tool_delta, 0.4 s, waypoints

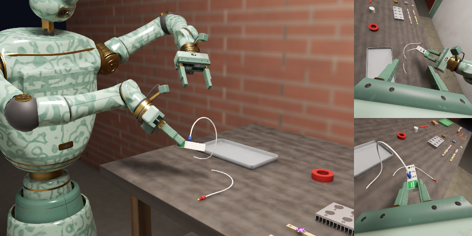R 5 324 1026, 74 60 -29, -4 -39 -92, 24. L 62 187 1201, 14 67 -72, -94 -13 -31, 73. Camera 436, 0 24 97, 100 1 0

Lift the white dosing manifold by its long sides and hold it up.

R510512491506497475476 L521514532484491529492
